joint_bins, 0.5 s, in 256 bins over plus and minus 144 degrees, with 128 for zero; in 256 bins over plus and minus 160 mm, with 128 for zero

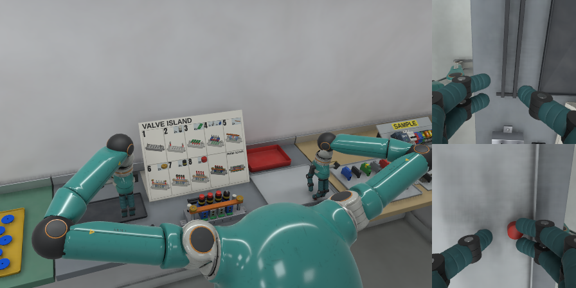R joints 84 108 -62 127 102 -78 -139, 373 -367 29, -4 1 -100, -100 -2 4, 24, tips 0 -21 145, 12 20 146, -12 20 146. L joints 144 112 -99 125 -68 97 42, 362 365 154, 0 0 -100, 100 0 0, 28, tips 0 23 145, 12 -22 147, -12 -23 147. Torso joints 393. Base. Camera -485 438 982, 76 -32 -57, -35 -94 7

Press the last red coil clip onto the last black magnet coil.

128 128 128 128 128 128 128 48 128 128 128 128 128 128 128 128 128 128 128 128 128 128 128 128 58 128 128 128 128 128 128 128 128 128 128 128 128 128
